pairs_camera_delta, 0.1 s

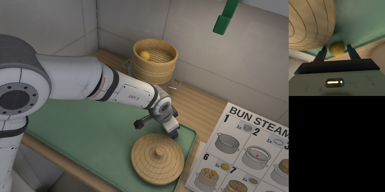R 96 120 757, 28 49 83, -48 -67 56, 68. Camera 1432, 13 -69 -72

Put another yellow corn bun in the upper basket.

grip=-20
